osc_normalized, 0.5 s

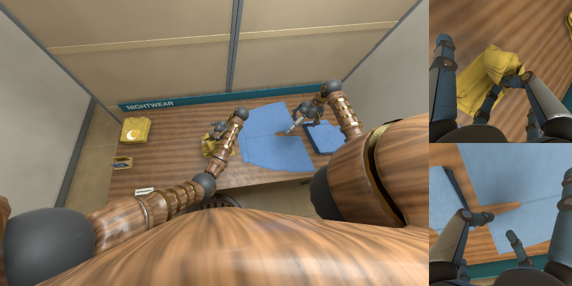R 547 -658 188, 0 0 -100, 87 49 0, 45, tips 0 -33 179, 146 0 157, 0 32 179, -146 0 158. L 546 -89 116, -1 51 -86, 1 86 51, 2, tips 0 15 177, 129 0 171, -1 -6 176, -127 0 172. Base. Camera 98 -17 969, 44 -7 -89, -16 -99 0

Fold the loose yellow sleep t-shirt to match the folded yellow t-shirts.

[0.000, 0.000, 0.000, 0.000, 0.000, 0.000, 0.53, 0.000, 0.000, 0.000, 0.000, 0.000, 0.000, 0.000, 0.000, 0.000, 0.000, 0.000, 0.000, -0.008, -0.213, -0.167, 0.181, -0.004, -0.004, 1.00, 0.000, 0.000, 0.000, 0.000, 0.000, 0.000, 0.000, 0.000, 0.000, 0.000, 0.000, 0.000, 0.000, 0.000, 0.000]
